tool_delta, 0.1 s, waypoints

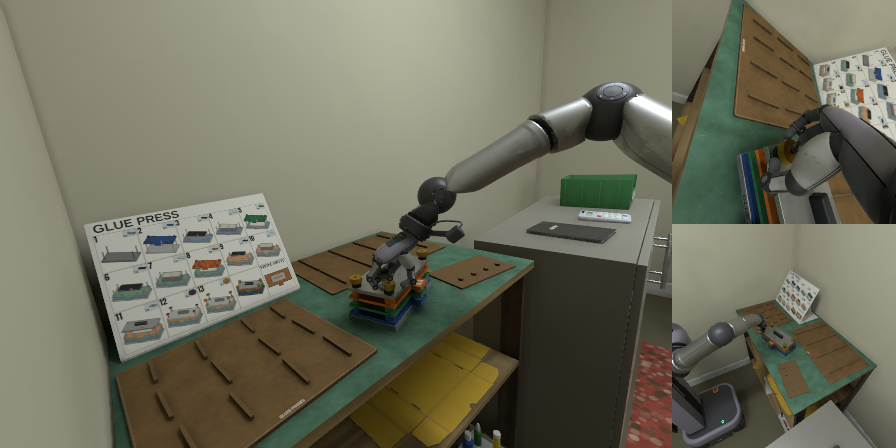R 84 276 544, 0 100 0, -100 0 -7, 18, tips 14 18 90, 14 61 91, 5 36 62, -9 34 55. Base. Camera 366, -2 24 97, 100 10 0

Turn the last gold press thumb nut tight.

R473505501500500500499t500501500i500499500m500501500r500500500
